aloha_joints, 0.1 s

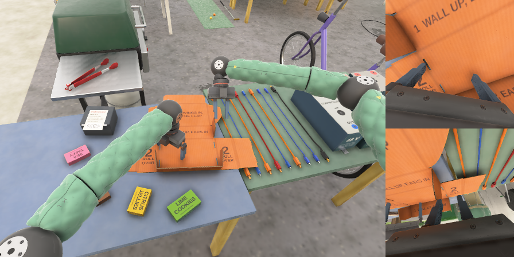R joints 91 42 -98 76 -47 103 -114, 816 -267 91, -61 36 -71, -51 -86 0, 35. L joints 87 24 -92 91 86 -87 -2, 819 -15 29, 0 0 -100, -93 -36 -1, 110. Torso joints 531. Base. Camera 351 241 759, 53 -41 -75, -57 -82 5
[1.518, 0.423, -1.598, 1.590, 1.506, -1.517, -0.029, 1.00, 1.596, 0.739, -1.712, 1.322, -0.823, 1.794, -1.997, 0.32, 0.531, 0.000, 0.000, 0.000]

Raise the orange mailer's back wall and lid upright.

[1.520, 0.427, -1.607, 1.596, 1.509, -1.509, -0.193, 1.00, 1.556, 0.697, -1.694, 1.219, -0.702, 1.892, -2.007, 0.32, 0.531, 0.000, 0.000, 0.000]
